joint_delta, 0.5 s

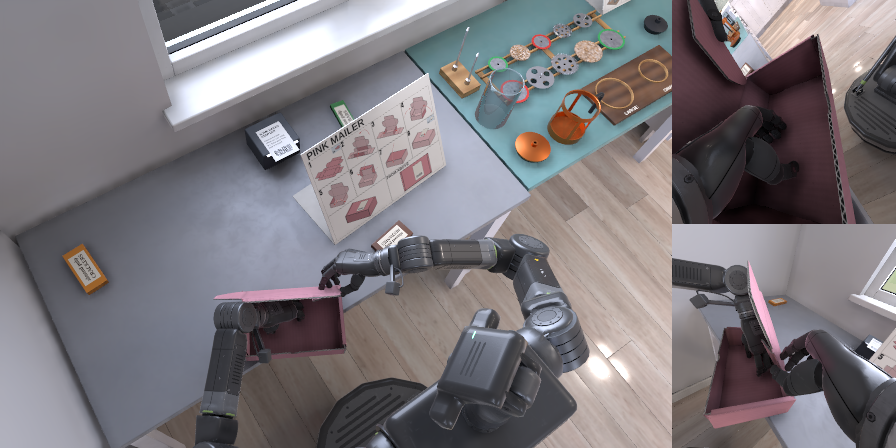R joints 40 36 -51 125 46 -60 44, 390 7 154, -7 46 -88, 84 51 20, 11, tips 27 45 120, 20 78 128, 3 64 126, -12 51 120, -27 57 109. L joints 43 40 -52 94 84 -71 -58, 426 135 17, 3 0 -100, 7 100 0, 53, tips 16 -18 124, 22 -90 125, 4 -80 125, -13 -80 121, -27 -82 109. Torso joints 298. Base. Camera 42 315 1428, 34 -29 -89, -56 -83 5

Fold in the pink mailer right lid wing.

R506494514596381254570489t493519490i500461489m502486494r501500500l500500500 L506497499490499494505499t499505500i499512500m500501500r501500500l500500500 T499 B500500500
